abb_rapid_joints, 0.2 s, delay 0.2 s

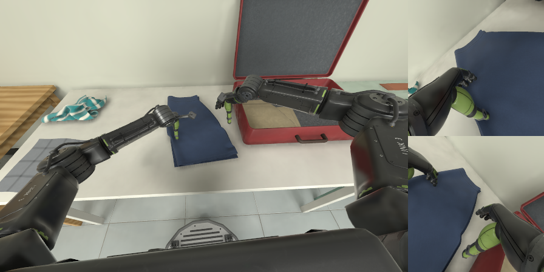R joints 85 40 -96 87 67 -48 38, 595 -149 99, -2 5 -100, 94 33 0, 95, tips 15 -8 124, 21 102 125, 4 102 125, -13 102 122, -28 102 104. L joints 60 24 -74 83 30 -70 63, 590 83 17, 1 -1 -100, -100 -3 -1, 87, tips 16 4 125, 21 -97 126, 5 -98 125, -12 -92 122, -27 -93 108. Torso joints 371. Base. Head -6 52. Camera 98 -8 573, 62 -6 -79, -10 -100 0
T_ROB_R: MoveAbsJ [85.0,39.9,-96.0,87.2,67.1,-47.8,38.5], vmax, fine, tool0;
T_ROB_R: g_MoveTo 95.0;
T_ROB_R: Set_thumb [14.9,-7.9,124.3];
T_ROB_R: Set_index [21.0,102.3,125.3];
T_ROB_R: Set_middle [3.7,102.0,125.3];
T_ROB_R: Set_ring [-13.0,102.2,121.8];
T_ROB_R: Set_little [-28.1,101.9,103.6];
T_ROB_L: MoveAbsJ [60.1,23.7,-73.9,82.9,30.1,-69.7,63.3], vmax, fine, tool0;
T_ROB_L: g_MoveTo 86.5;
T_ROB_L: Set_thumb [16.3,4.2,124.7];
T_ROB_L: Set_index [21.3,-97.1,125.7];
T_ROB_L: Set_middle [4.6,-97.6,124.9];
T_ROB_L: Set_ring [-12.2,-92.0,121.7];
T_ROB_L: Set_little [-27.5,-92.9,107.9];
Set_torso [370.9];
Set_base [0.0,0.0,0.0];
Set_head [-5.6,51.6];

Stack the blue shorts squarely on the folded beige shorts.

T_ROB_R: MoveAbsJ [78.7,38.3,-95.9,81.4,67.8,-40.9,33.6], vmax, fine, tool0;
T_ROB_R: g_MoveTo 95.5;
T_ROB_R: Set_thumb [14.7,-8.2,124.7];
T_ROB_R: Set_index [21.1,101.8,125.3];
T_ROB_R: Set_middle [3.7,102.1,125.3];
T_ROB_R: Set_ring [-13.0,102.2,121.7];
T_ROB_R: Set_little [-28.1,101.1,103.6];
T_ROB_L: MoveAbsJ [59.9,23.8,-74.0,82.7,30.1,-69.7,63.3], vmax, fine, tool0;
T_ROB_L: g_MoveTo 85.0;
T_ROB_L: Set_thumb [14.9,3.3,124.8];
T_ROB_L: Set_index [21.0,-96.9,125.5];
T_ROB_L: Set_middle [4.2,-96.8,125.4];
T_ROB_L: Set_ring [-12.3,-92.2,121.7];
T_ROB_L: Set_little [-27.4,-92.9,108.0];
Set_head [-5.4,51.6];
